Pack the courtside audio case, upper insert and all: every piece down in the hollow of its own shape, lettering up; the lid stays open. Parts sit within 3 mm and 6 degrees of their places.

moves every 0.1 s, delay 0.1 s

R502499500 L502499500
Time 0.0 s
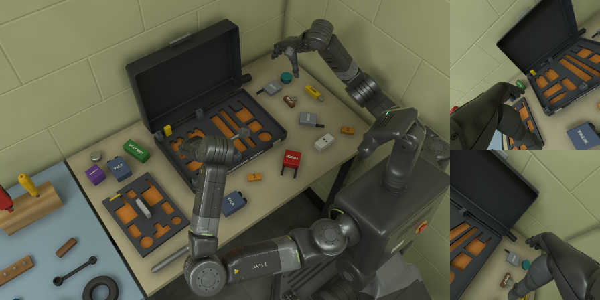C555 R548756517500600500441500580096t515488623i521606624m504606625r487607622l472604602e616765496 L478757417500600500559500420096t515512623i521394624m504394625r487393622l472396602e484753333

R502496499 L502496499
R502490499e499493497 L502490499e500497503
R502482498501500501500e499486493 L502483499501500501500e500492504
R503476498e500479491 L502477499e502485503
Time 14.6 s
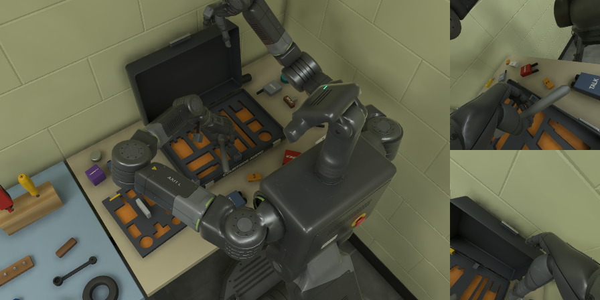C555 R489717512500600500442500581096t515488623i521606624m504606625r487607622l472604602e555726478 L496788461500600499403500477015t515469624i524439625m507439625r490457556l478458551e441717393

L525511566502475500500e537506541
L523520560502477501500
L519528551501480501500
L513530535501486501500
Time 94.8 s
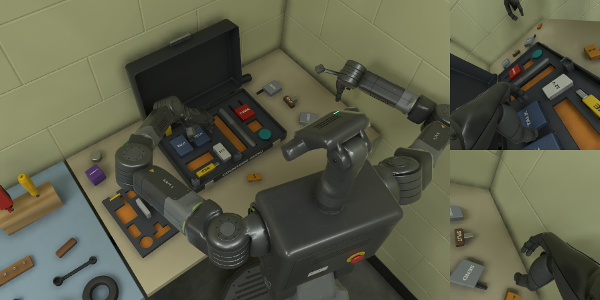C555 R600782508501600499533500594044t515517624i524576625m507576625r490540566l479539559e655739437 L474801476500600500418500442062t515492624i524415625m507414626r490459565l478460558e437727393

L497494493r500501501
L490491483500498500500
L481489470500495500500
L466491462500493500500e471487460
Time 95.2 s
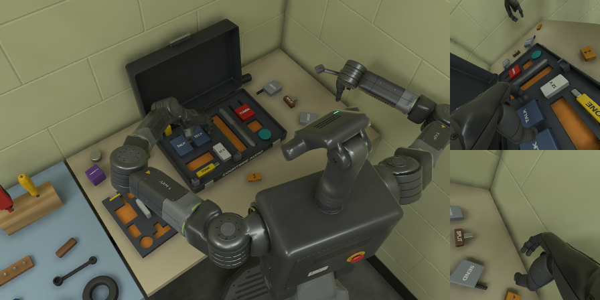C555 R600782508501600499533500594044t515517624i524576625m507576625r490540566l479539559e655739437 L472799472500600500420500441062t515492624i524415625m507414626r490460566l479461559e434726391

L452495462500492499500e473491457
L440498470500491499500e479497462
L434500483500491500500
L430500497500491500500
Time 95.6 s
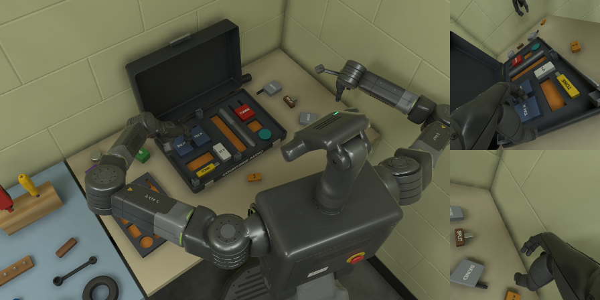C555 R600781508501600500533500594044t515517624i524576625m507576625r490540566l479539559e655739437 L451797459500600500427500431062t515492624i524415625m507414626r490460566l479461559e423722374

L431502507499491500500
L437504513499492500500
L446510516500493500500
L461515513500494501500
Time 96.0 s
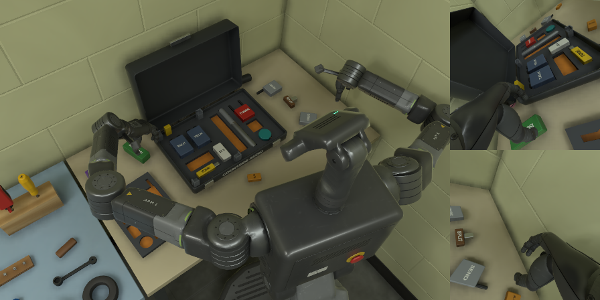C555 R600781508501600499533500594044t515517624i524576625m507576625r490540566l479539559e655739437 L421800463501600500437500422062t515492624i524415625m507414626r490460566l479461559e425729376

L477515507
L491509503
L497503501
L500500500501499500500
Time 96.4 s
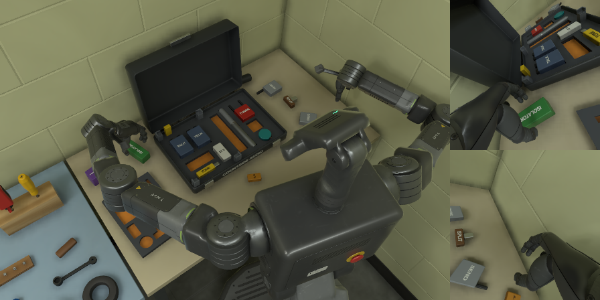C555 R600781508501600499533500594044t515517624i524576625m507576625r490540566l479539559e655738437 L415804465500600499439500421062t515492624i524415625m507414626r490460566l479461559e429733381

hold
L501499499500500500500
hold
hold
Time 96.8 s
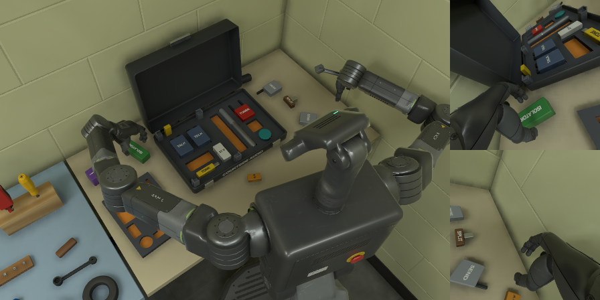C555 R600781508501600499533500594044t515517624i524576625m507576625r490540566l479539559e655738437 L415804465500600500440500420062t515492624i524415625m507414626r490460566l479461559e429733381

hold
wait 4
L501504499t500495500i500505500m499505500e502499501
L501509498
L500510498t500495500i500505500m500506500
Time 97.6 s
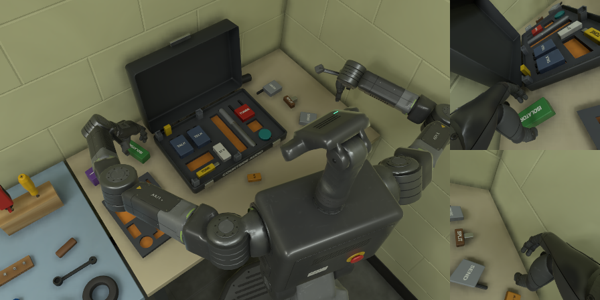C555 R600781508501600499533500594044t515517624i524576625m507576625r490540566l479539559e655739437 L415806465500600500440500420058t515490624i524417625m506417626r490460566l479461559e429734382

L500508499t500496500i500505500m500506500
L500504500t500496500i500505500m500506500
Lt500496500i500505500m500506500
Lt500496500i500505500m500506500
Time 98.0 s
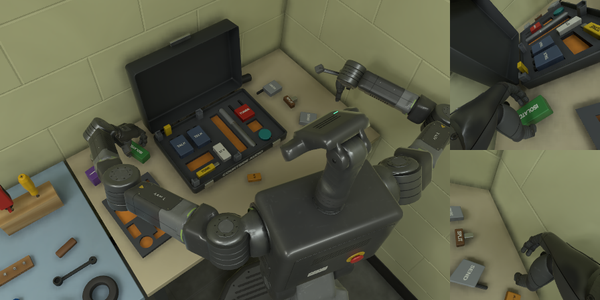C555 R600781508501600499533500594044t515517624i524576625m507576625r490540566l479539559e655739437 L415809465500600500439500420045t515484624i524424625m506424626r490460566l479461559e430735383

Lt500496500i500505500m500506500
Lt500496500i500505500m500506500
L500499498t500499500i500505500m500501499
Lt500498500i500501500m500502499
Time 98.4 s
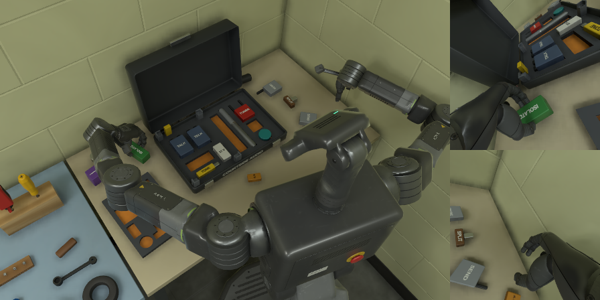C555 R600781508501600499533500594044t515517624i524576625m507576625r490540566l479539559e655739437 L415809465500600500439500420037t515482625i524429626m506430626r490460566l479461559e430735383

Lt500490498i500503499m500505498r500500499l500500499
Lt501482496i499507498m500509497r500500497l500500497
Lt502478495i499510497m500511496
Lt502480496r500500497l501499497
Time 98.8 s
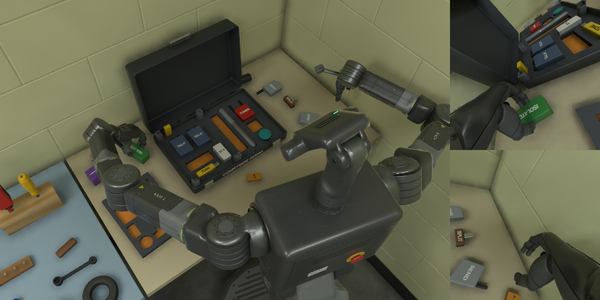C555 R600781508501600499533500594044t515517624i524576625m507576625r490540566l479539559e655739437 L415809465500600500440500420035t515480624i524430625m507430625r490460563l479461557e430735383

L501495499t502479496i499510498m499512497r500500497
L503487499501499500500t501479495l501499498
L508479498501495501500r500500497l500500498
L517472496500489501500
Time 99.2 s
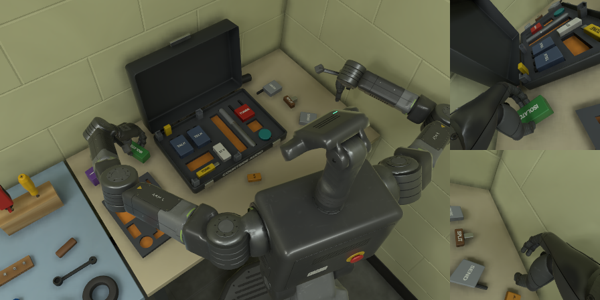C555 R600782508501600499533500594044t515517624i524576625m507576625r490540566l479539559e655739437 L416806465500600500440500420035t515480625i524430625m506430626r490460560l479460555e429734381

L525470494500484500500r500499497l500500498
L530474493500482499500e486465476
L532481493500481499500e492462484
L533486493500480499500r499499499l500499499
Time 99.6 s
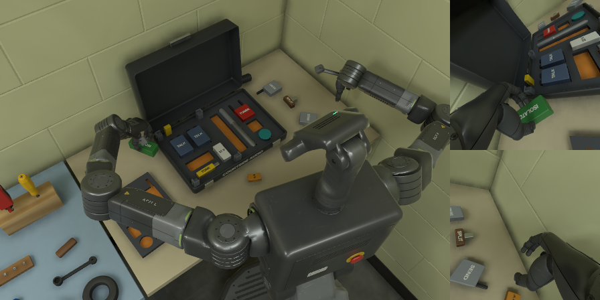C555 R600781508501600499533500594044t515517624i524576625m507576625r490540566l479539559e655739437 L427796462499600500463500407035t515480624i524430625m506430626r491459557l479460552e421718369

L533487494500481500500
L529490494500482500500
L526493494500484499500r500499499l500499499e509468510
L524497494500485499500e508479509
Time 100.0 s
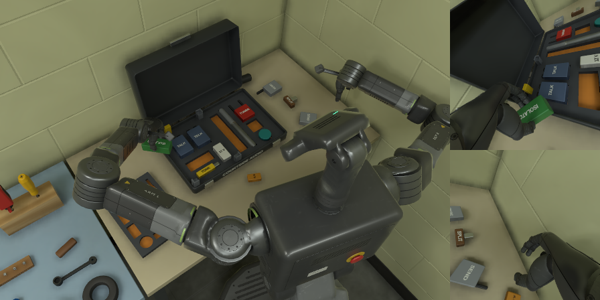C555 R600781508501600499533500594044t515517624i524576625m507576625r490540566l479539559e655739437 L439792460499600500487500401035t515480624i524430625m506430626r490458557l478459551e423703370

L523499494500486499500e504492505
L523499495500486500500e499504500
L523498495500485500500e497515500
L534499493500478500500e498524505
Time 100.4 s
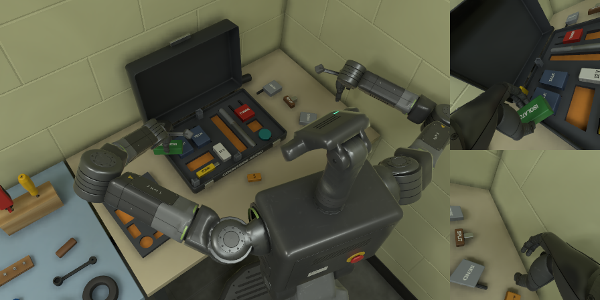C555 R600781508501600499533500594044t515517624i524576625m507576625r490540566l479539559e655739437 L449792458500600500507500400035t515480624i524430625m506430626r490458556l478458551e423704371

L549501490500468500500e506526521
L555504490501465500500e515521535
L550510491501468500500e524516543
L535515493500477500500
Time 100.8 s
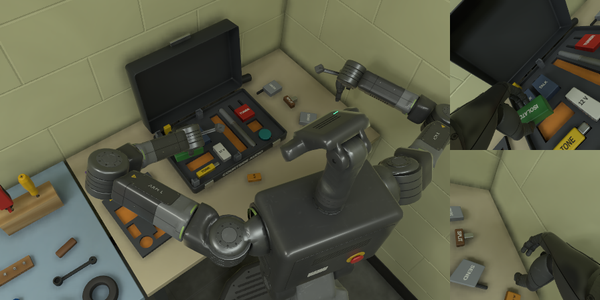C555 R600782508501600499533500594044t515517624i524576625m507576625r490540566l479539559e655738437 L466794455500600500544500410035t515480624i524430625m506430626r490458556l478458551e426711378

L518513496500488500500
L506510497500495500500
hold
L499499498
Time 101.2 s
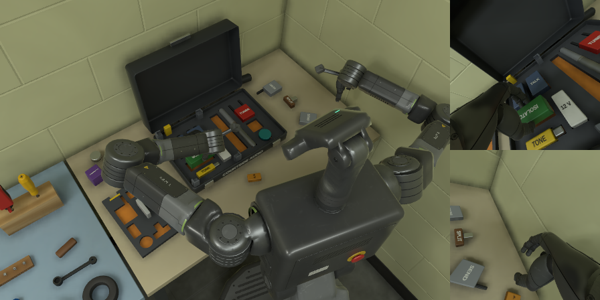C555 R600782508501600499533500594044t515517624i524576625m507576625r490540566l479539559e655738437 L474799454500600500559501419035t515480624i524430625m506430626r490458556l478458551e432716389

hold
hold
hold
hold
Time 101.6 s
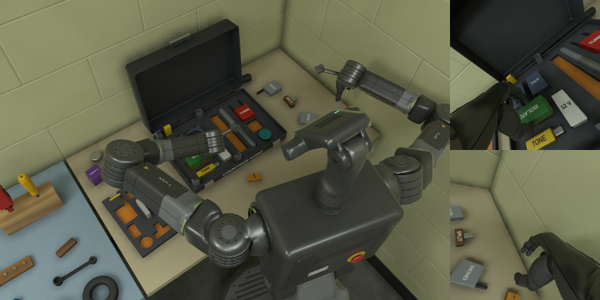C555 R600782508501600499533500594044t515517624i524576625m507576625r490540566l479539559e655738437 L474799454500600500559501419035t515480624i524430625m506430626r490458556l478458551e432716389

L498499499
hold
hold
hold
L499502498500501500500
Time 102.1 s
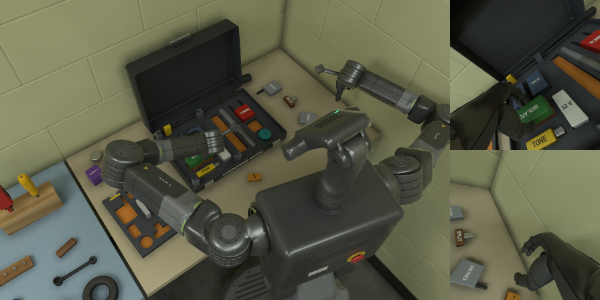C555 R600781508501600499533500594044t515517624i524576625m507576625r490540566l479539559e655738437 L473800454500600500559501419035t515480624i524430625m506430626r490458556l478458551e432716389

L498504498500502500500
L498504498
hold
hold
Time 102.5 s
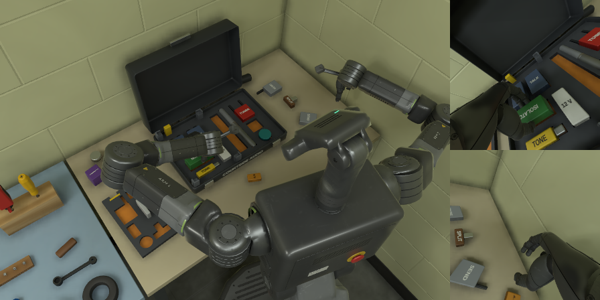C555 R600781508501600499533500594044t515517624i524576625m507576625r490540566l479539559e655738437 L473801454500600500557500418035t515480624i524430625m506430626r490458556l478458551e432717388

hold
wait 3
L500500499
L501502499
L501504499
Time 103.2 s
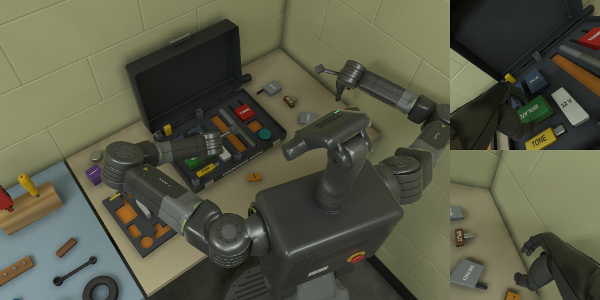C555 R600781508501600499533500594044t515517624i524576625m507576625r490540566l479539559e655738437 L473802454500600500557500418035t515480624i524430625m506430626r490458556l478458551e432718388

L500504499
L500504499
L500504499
L500504499
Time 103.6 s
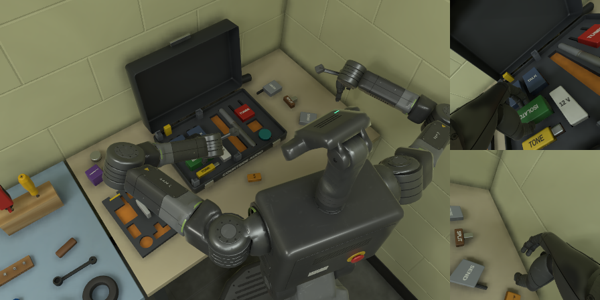C555 R600782508501600499533500594044t515517624i524576625m507576625r490540566l479539559e655738437 L473805454500600500557500418035t515480624i524430625m506430626r490458556l478458551e433720389

L499503499
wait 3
L500500499t501489498i499505499m500506498
L500501499t500500501i500501500m500501500
Lt500501500i500499500m500499500
L500500498t500501500i500498500m500498500
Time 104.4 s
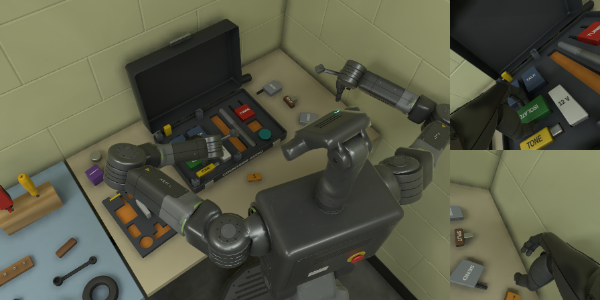C555 R600781508501600499533500594044t515517624i524576625m507576625r490540566l479539559e655738437 L473806454499600500557501418038t515482625i524429626m506429626r490458556l478458551e433721389

L500499498t500501499i500497500m500498500
L499497498t500502500i500497500m500497500e500495501
L499492499t500504500i500495500m500493500r500500503l500501503
L500487499t500502500m500495499r500501504
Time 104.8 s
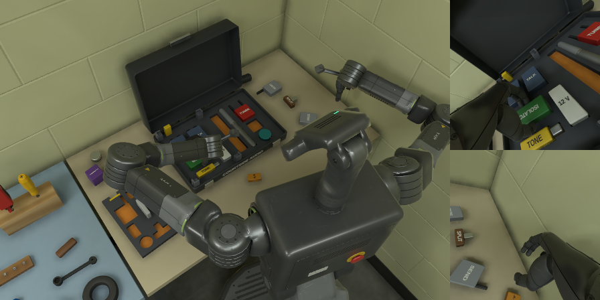C555 R600782508501600499533501594044t515517624i524576625m507576625r490540566l479539559e655739437 L473805454499600500557500418044t515484625i524425626m506425626r490458557l478459552e433719389

L500486499t500500499r500503504l501502506
L499490498t500499500r500501505l500501503
Lt500499500r500501505l500500503
L499497499r500500504l500500502
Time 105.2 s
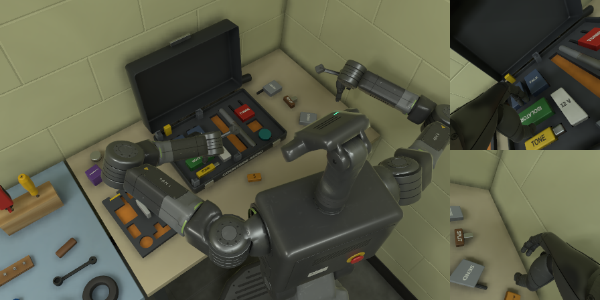C555 R600781508501600499533500594044t515517624i524576625m507576625r490540566l479539559e655739437 L473801454499600500557501418047t515484624i524423626m506422625r490460563l478460557e432717388

hold
Lr500500502
Lr500500501l501500501
L498498499t500505500i500494500m500495500
L494495498t500511500i500489500m500489500
L483491496501499500500t500511500i500489500m500490500l500501501
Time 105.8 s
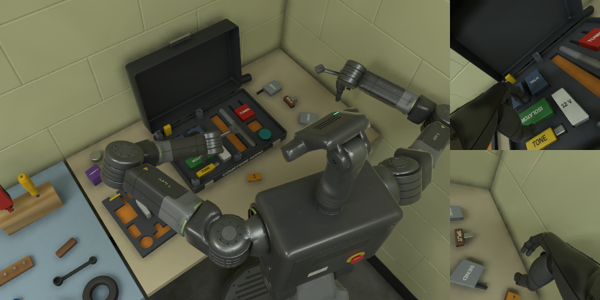C555 R600782508501600499533500594044t515517624i524576625m507576625r490540566l479539559e655739437 L472800454499600500557500418057t515489624i524417626m506417625r490460566l479460559e431717388

L468489494501498500500e485492477
L452491491500497500500e480490468
L441495489500497499500m500499500e480493462
L435500487500496499500e480499458
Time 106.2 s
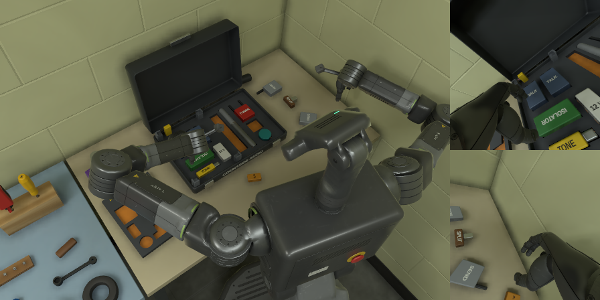C555 R600782508501600499533501594044t515517624i524576625m507576625r490540566l479539559e655739437 L455798450500600500560500420070t515496624i524411626m506411625r490460566l479461560e424714375

L432498488500496500500e482499460
L433501488500496500500e486506460
L433499488500496500500e489509464
L433499488500496500500e492506469
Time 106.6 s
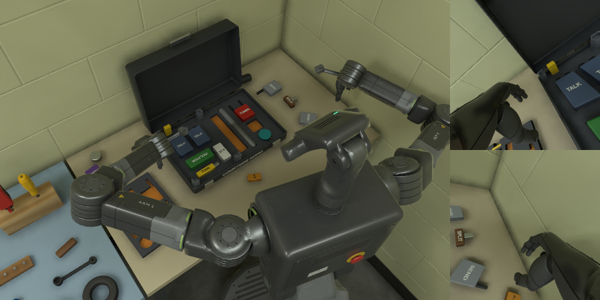C555 R600782508501600499533500594044t515517624i524576625m507576625r490540566l479539559e655739437 L427797446500600500565500424070t515496624i524411626m506411625r490460566l479461560e418715359

L432499488500496500500e495503477
L434499488500496500500e496499482
L433499488500496501500e498499488
L439502489501497501500
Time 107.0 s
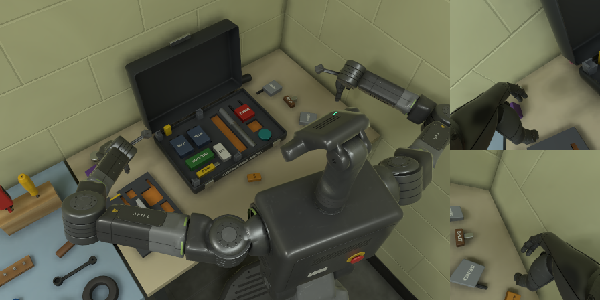C555 R600782508501600499533500594044t515517624i524576625m507576625r490540566l479539559e655739437 L399798441501600500569499427070t515496624i524411626m506411625r490460566l479461560e416716351

L449505491501497500500
L465509493
L481509497500499501500
L493506499
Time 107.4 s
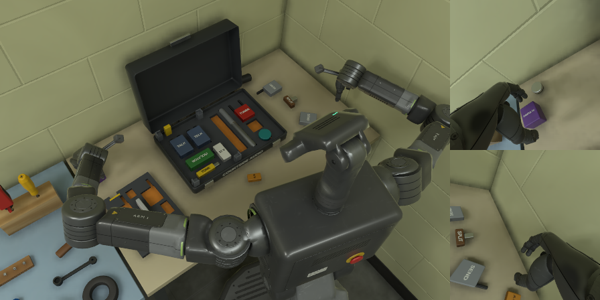C555 R600781508501600499533500594044t515517624i524576625m507576625r490540566l479539559e655739437 L383801438501600500571500429070t515496624i524410626m506411625r490460566l479461560e416718352

hold
hold
hold
hold
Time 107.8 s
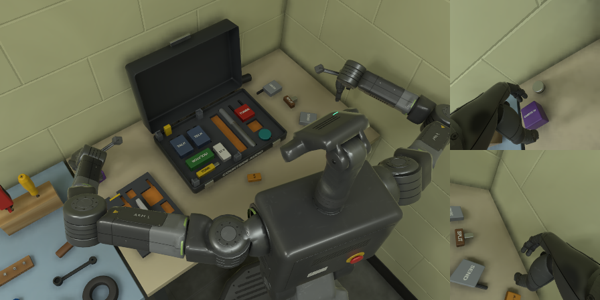C555 R600781508501600499533500594044t515517624i524576625m507576625r490540566l479539559e655739437 L383802438500600500571500429070t515496624i524410626m506411625r490460566l479461560e417718352

hold
L502498499
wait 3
L501505500t500495500i500504500m500505500
L501510500500501500500
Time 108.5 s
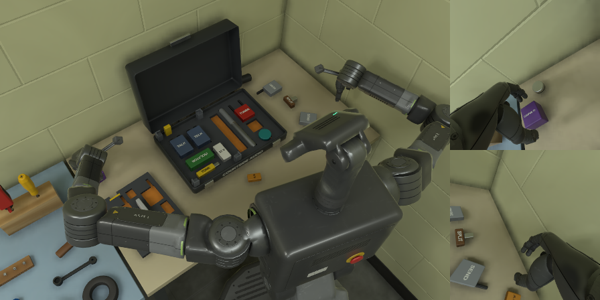C555 R600781508501600499533500594044t515517624i524576625m507576625r490540566l479539559e655739437 L383802438500600501571500429070t515496624i524411626m506411625r490460566l479461560e417719352

L501511500t500495500i500504500m500505500
L501508500t500495500i500504500m500505500
L501504499t500495500i500504500m500505500
Lt500496500i500504500m500505500
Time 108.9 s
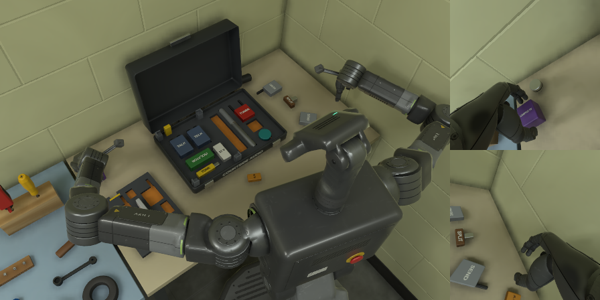C555 R600781508501600499533500594044t515517624i524576625m507576625r490540566l479539559e655739437 L383806439500600500570500429059t515490624i524415626m506417625r490460566l479461560e417720353

L500499499t500496500i500505500m500505500
Lt500496500i500505500m500505500
Lt500496500i500505500m500505500
Lt500501500i500506500m500502500
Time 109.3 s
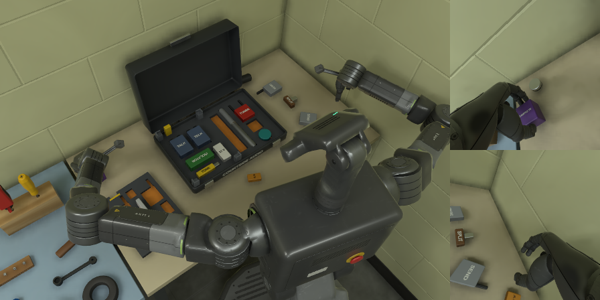C555 R600781508501600499533500594044t515517624i524576625m507576625r490540566l479539559e655739437 L383807439500600500570500429047t515485624i524422626m506424625r490460566l479461560e417720354

Li500506500m500500499
Lt500497500i500501500m500502500
Lt501486499i500503499m500505499r500500498l500499498
Lt501479497i499507499m500509498r500500497l501500497
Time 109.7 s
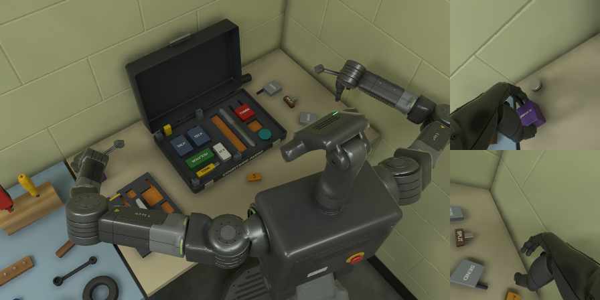C555 R600781508501600499533500594044t515517624i524576625m507576625r490540566l479539559e655739437 L383807439500600500570500429046t515486625i524425626m506425625r490460566l478461560e417720354

Lt501478496i499509498m500510497r500500497l501499497
L502495499t501479496i499512498m500512497r500500497l501499497
L503488500r500500497
L510478503500501500500t502479496r500500497l500500498
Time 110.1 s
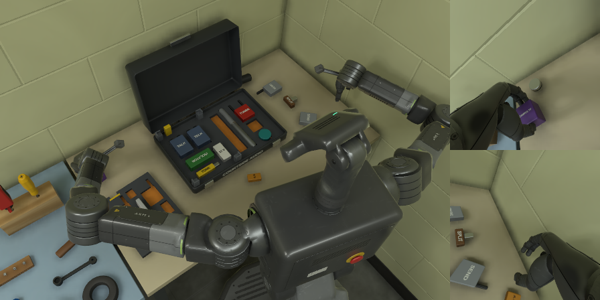C555 R600781508501600499533500594044t515517624i524576625m507576625r490540566l479539559e655739437 L383806439500600500570500429043t515483625i524426626m507426625r490460562l479460556e417720353

L522470508r500500497l500500498
L539469514500501500500
L553474520500501500500r500499497l500499498
L563484523499502500500e503491520
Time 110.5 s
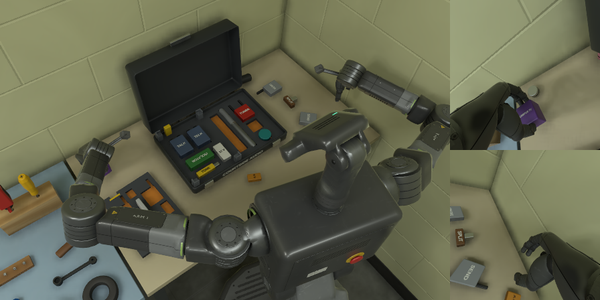C555 R600781508501600499533500594044t515517624i524576625m507576625r490540566l479539559e655739437 L394795443500600500569500428043t515484625i524426626m507426625r490460559l479460553e417716353

L566492525499502500500e506492529
L567497525500502500500r499499499l500499499e509495535
L566499525500502500500
L567499525500503499500
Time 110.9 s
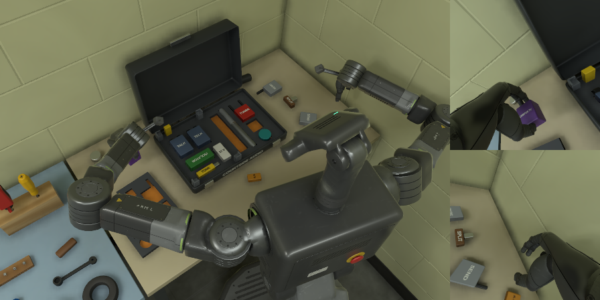C555 R600781508501600499533500594044t515517624i524576625m507576625r490540566l479539559e655739437 L421792454500600500567500426043t515484625i524426626m507426625r490459557l478458552e420714366

L567499524r500498499l500500499e518500542
L566499524500502500500e523498545
L567499525500502500500e527499546
L567499525500502500500e531503546
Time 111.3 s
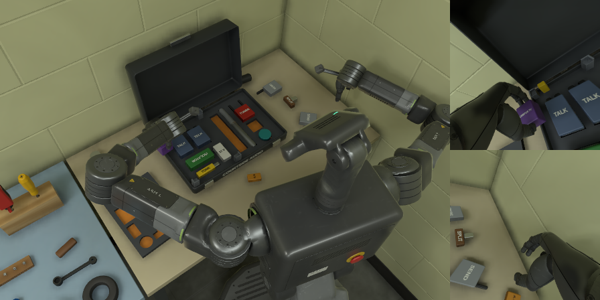C555 R600781508501600499533500594044t515517624i524576625m507576625r490540566l479539559e655739437 L445792463500600500565500424043t515484625i524426626m507426625r490457556l478458551e426714379

L566499524500502500500e534504543
L565498524500502500500e538505542
L566497525501502499500e543504541
L566501524500502500500e548507539
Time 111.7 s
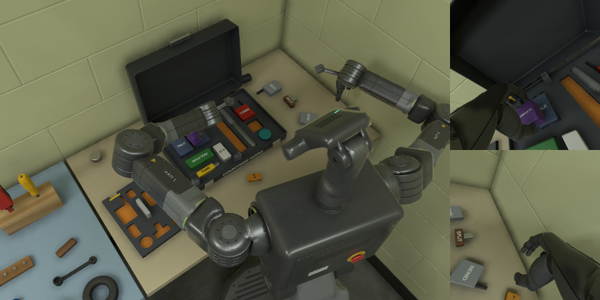C555 R600782508501600499533500594044t515517624i524576625m507576625r490540566l479539559e655739437 L476792475500600500563500422043t515484625i524426626m507426625r490457556l478458551e445716402

L565496525501502500500e551504535
L565500523500502500500
L566500524500502500500
L561500523501502500500
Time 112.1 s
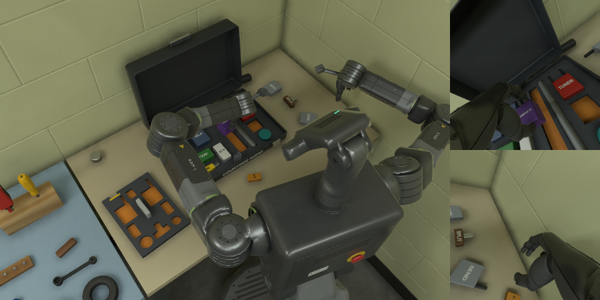C555 R600782508501600499533500594044t515517624i524576625m507576625r490540566l479539559e655739437 L503792486500600499561499421043t515484625i524426626m507426625r490457556l478458551e467719415

L553506519501502500500e551523515
L538510513e539527508
L521510507500501499500e525523504
L508507503e511514500
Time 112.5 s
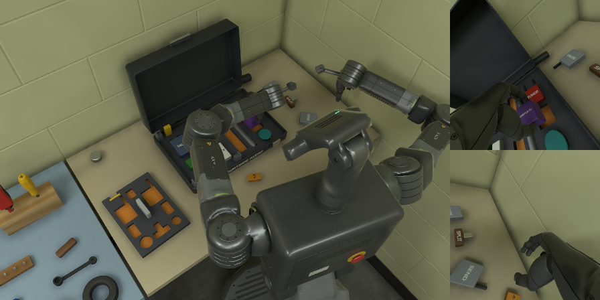C555 R600782508501600499533500594044t515517624i524576625m507576625r490540566l479539559e655739437 L524795493500600499559499419043t515484625i524426626m507426625r490457556l478458551e483728419

hold
L500500498501500500500
hold
hold
